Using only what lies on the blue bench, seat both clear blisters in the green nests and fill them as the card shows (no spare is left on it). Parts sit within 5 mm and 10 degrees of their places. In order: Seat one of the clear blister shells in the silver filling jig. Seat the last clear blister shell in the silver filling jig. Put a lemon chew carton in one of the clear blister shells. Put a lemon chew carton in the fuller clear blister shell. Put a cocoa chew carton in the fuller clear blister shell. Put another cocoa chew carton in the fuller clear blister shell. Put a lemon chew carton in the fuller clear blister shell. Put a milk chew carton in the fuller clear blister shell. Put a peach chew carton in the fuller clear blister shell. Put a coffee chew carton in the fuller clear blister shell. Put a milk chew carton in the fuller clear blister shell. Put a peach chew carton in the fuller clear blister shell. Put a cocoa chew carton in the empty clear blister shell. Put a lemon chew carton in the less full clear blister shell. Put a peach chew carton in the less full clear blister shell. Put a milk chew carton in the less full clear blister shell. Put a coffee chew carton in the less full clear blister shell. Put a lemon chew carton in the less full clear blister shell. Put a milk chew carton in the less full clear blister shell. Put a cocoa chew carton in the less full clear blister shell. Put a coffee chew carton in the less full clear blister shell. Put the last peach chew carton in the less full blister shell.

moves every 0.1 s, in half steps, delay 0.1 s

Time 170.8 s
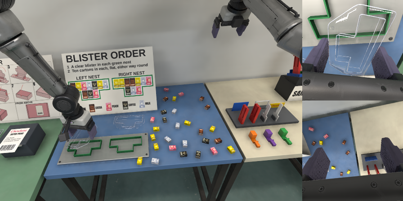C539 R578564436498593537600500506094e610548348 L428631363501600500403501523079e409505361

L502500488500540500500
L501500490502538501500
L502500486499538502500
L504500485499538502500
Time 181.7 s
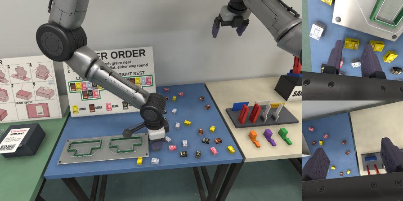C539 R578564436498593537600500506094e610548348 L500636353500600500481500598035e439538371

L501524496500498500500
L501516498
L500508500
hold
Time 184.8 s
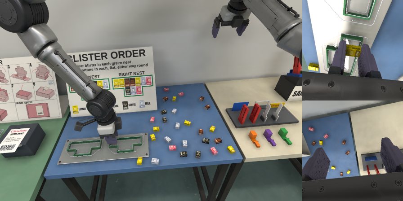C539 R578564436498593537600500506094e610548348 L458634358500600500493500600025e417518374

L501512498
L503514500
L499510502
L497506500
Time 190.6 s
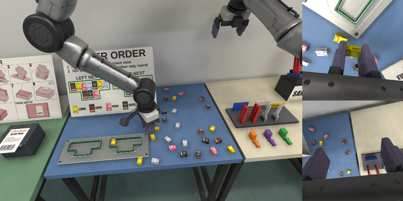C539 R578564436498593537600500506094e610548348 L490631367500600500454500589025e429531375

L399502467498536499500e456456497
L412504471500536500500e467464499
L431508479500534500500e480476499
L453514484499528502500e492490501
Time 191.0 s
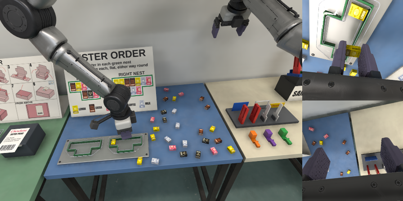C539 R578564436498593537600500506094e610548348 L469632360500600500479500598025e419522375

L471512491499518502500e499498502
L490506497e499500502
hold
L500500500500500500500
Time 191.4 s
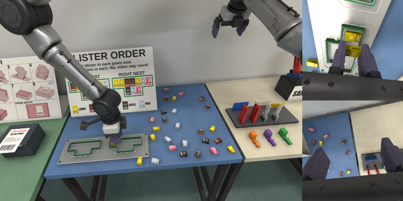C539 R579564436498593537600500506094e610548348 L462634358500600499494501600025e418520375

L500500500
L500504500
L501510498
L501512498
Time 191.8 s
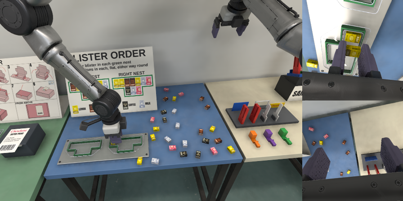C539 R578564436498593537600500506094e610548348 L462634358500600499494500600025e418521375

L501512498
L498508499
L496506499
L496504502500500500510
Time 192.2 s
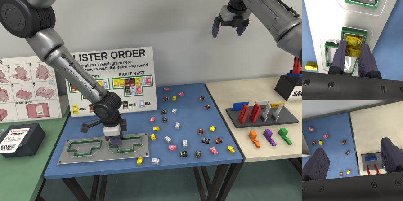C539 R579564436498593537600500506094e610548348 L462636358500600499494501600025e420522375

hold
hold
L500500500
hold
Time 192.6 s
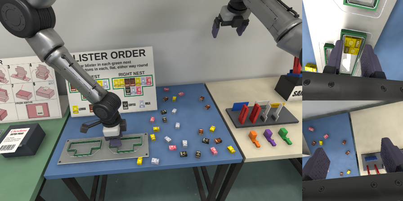C539 R578564436498593537600500506094e610548348 L462637358500600499494501600035e420522375

hold
L504494501
L512486502500504500500
L527482502500506500500
L547482506500508500500
L572486508500508500500
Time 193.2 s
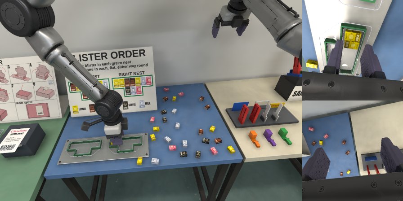C539 R578564436498593537600500506094e610548348 L464634358500600499496501600035e419522375

L590492511500508500500e539536519
L600498511500508500500e550546521
L603502514500510500500e556548521
L605500512500508500500e561548518
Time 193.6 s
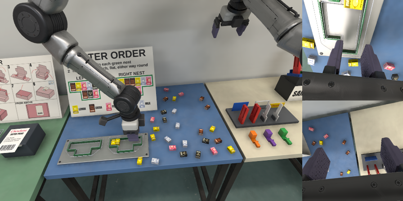C539 R578564436498593537600500506094e610548348 L482632361500600500502500600035e427529379

L605500512500508500500e564546517
L602500513500508500500e567544517
L603500514500510500500e572542517
L603500514500510500500e576540515
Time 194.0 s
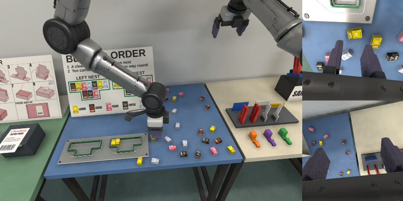C539 R578564436498593537600500506094e610548348 L501633363500600499508501600035e440539383

L603500514501508498500e579536515
L602500513501508498500e581534513
L602500513500508500500e585530511
L596504513500508500500e583526510
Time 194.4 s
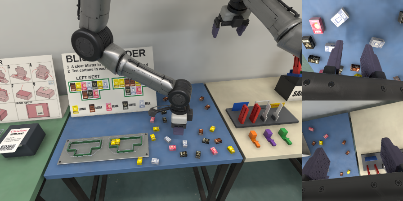C539 R578564436498593537600500506094e610548348 L526633366500600500515500599035e457546386

L585508511500508500500e577518508
L564514507500508500500
L546516505500506500500
L526512503500504500500
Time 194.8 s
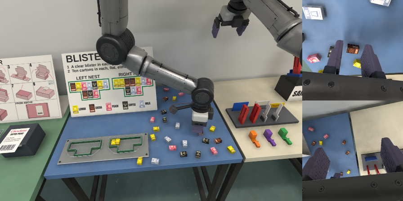C539 R579564436498593538600500506094e610548348 L544634369500600500521500598035e473551387

hold
L500502500
hold
hold
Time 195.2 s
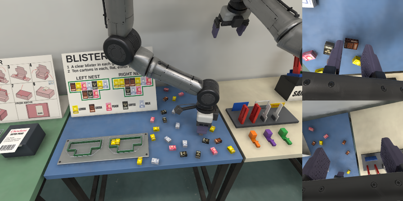C539 R579564436498593537600500506094e610548348 L547636369500600500523500597035e477551387

L498504496
L497510495
L498516496
L500516500
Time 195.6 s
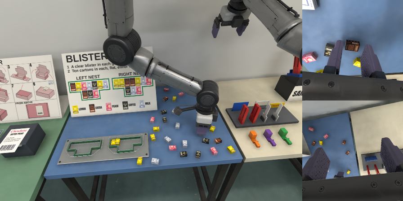C539 R578564436498593537600500506094e610548348 L547637369500600500523500597035e477552387

L500516500
L500512500
L500508500
hold
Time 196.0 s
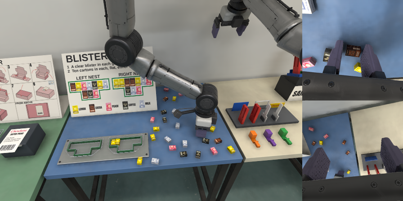C539 R578564436498593537600500506094e610548348 L547640368500600500523500597035e479552386

hold
L500498500500500500486
hold
hold
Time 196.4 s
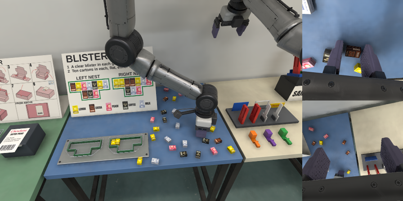C539 R579564436498593537600500506094e610548348 L547641368500600500523500597034e479552386

hold
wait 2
L500498500500500500495
L500486500500498500500
L497472500
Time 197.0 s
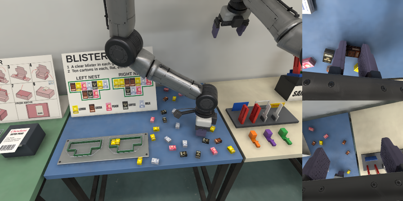C539 R579564436498593537600500506094e610548348 L547640368500600500523500597025e479552386

L481464497500496500500
L460466495500494500500
L434474491500492500500e432486503
L417482490500490500500e421480501
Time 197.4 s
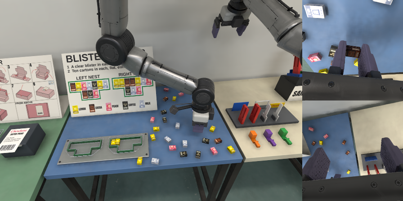C539 R579564436498593537600500506094e610548348 L541633368500600500519500598025e472551386

L404490490500490500500e416474494
L397498486500492500500e414470487
L395502488500492500500e417466487
L397500486500490500500e421464485
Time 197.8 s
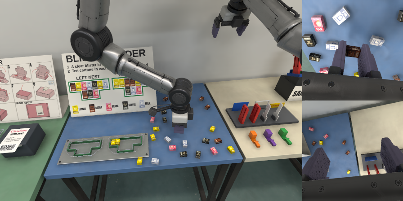C539 R578564436498593537600500506094e610548348 L521631365500600500513500599025e454545385

L398500487500490500500
L395500488500492500500
L395500488500492500500
L398500487500490500500
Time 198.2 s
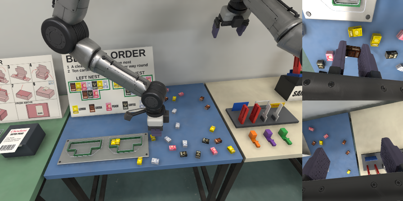C539 R578564436498593537600500506094e610548348 L499631362500600500506500600025e438537382

L398500487500490500500e441452487
L400502489500492500500
L408504491500492500500
L422506490499492502500
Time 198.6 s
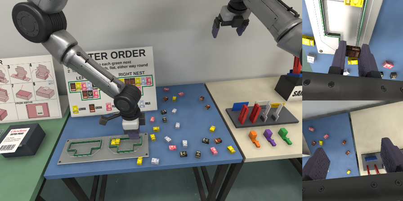C539 R578564436498593537600500506094e610548348 L477631360500600500499500600025e425527378

L445510493500492500500
L464514496500494500500
L483510496
hold
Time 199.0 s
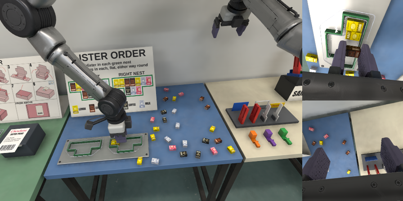C539 R578564436498593537600500506094e610548348 L467633358500600500494500600025e420522375

hold
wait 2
L500506500
L500514500
L501514498
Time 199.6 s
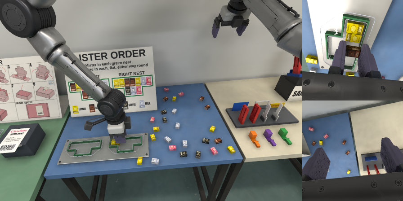C539 R578564436498593537600500506094e610548348 L466634358500600500494500600025e420522375

L500508500
L497504500
L494504500500500500510
hold
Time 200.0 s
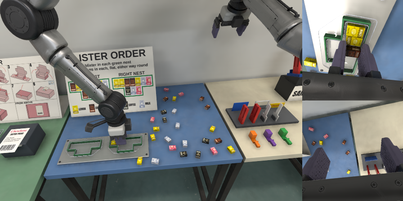C539 R579564436498593537600500506094e610548348 L466636358500600500494500600025e421524375

hold
hold
hold
hold
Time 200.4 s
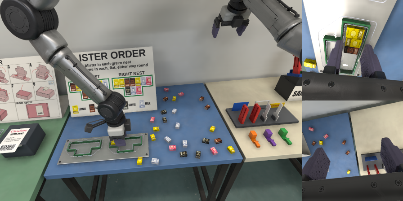C539 R578564436498593537600500506094e610548348 L466637358500600500494500600035e421524375

hold
L507492504500504500500
L518484510500510500500
L539480519500518500500e508506528
L559482529500522500500e519516537
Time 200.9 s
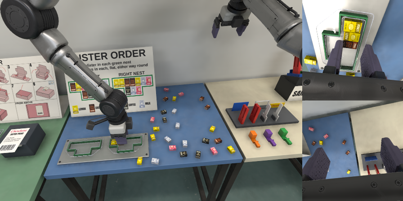C539 R578564436498593537600500506094e610548348 L467635359500600500497500600035e421523376

L585490542500522500500e535530542
L599496547500522500500e549540547
L605500552500522500500e561544552
L605500552500522500500e566542553
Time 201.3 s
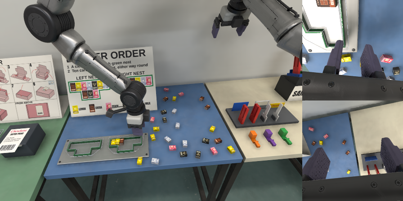C539 R579564436498593537600500506094e610548348 L486632368500600500516500599035e428529385

L605500552500522500500e571540552
L605500552500524500500e577536552
L605500552500524500500e581530553
L604500551500522500500e585526551
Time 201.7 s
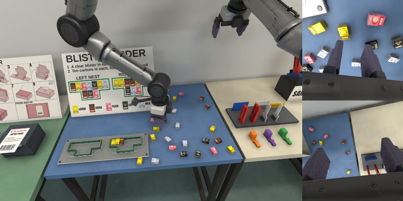C539 R578564436498593538600500506094e610548348 L509632380500600500532500595035e443537396

L604500551500522500500
L602500552500522500500
L604500554500522500500
L605500552500522500500
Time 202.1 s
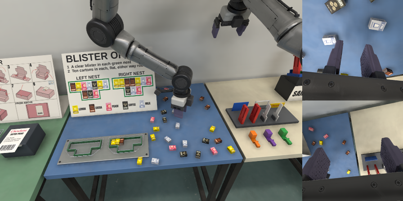C539 R578564436498593537600500506094e610548348 L531633391500600500547500588035e461542406

L605498552500524500500
L604500551500524500500e600498537
L590506545500522500500e593496529
L577512539500522500500
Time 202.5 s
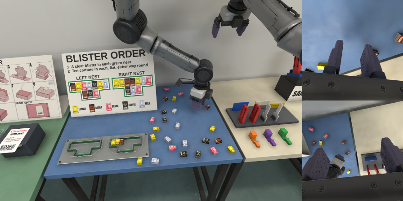C539 R578564436498593537600500506094e610548348 L553633402500600500562500578035e482543414

L553514527500518500500
L537514518500514500500
L516510509
hold
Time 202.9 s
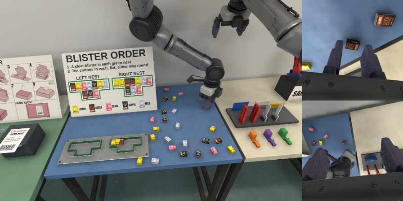C539 R579564436498593537600500506094e610548348 L563636407500600499571501570035e496543416

L500500500501500498500
hold
hold
L498512496500504500500
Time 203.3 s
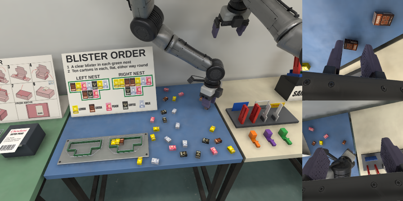C539 R578564436498593537600500506094e610548348 L563636407500600500571500570035e497543416

L497522495
L500522494500504500500
L501516498
L499510502
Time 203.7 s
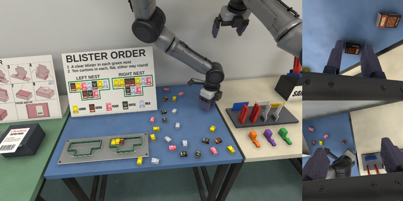C539 R579564436498593537600500506094e610548348 L563640406500600500573500568035e499543414

hold
hold
L500498500500500500486
hold
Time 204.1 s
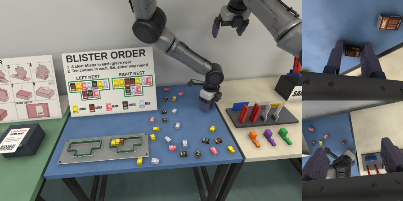C539 R578564436498593537600500506094e610548348 L563641406500600500573500568035e499544414

L500500500
hold
hold
hold
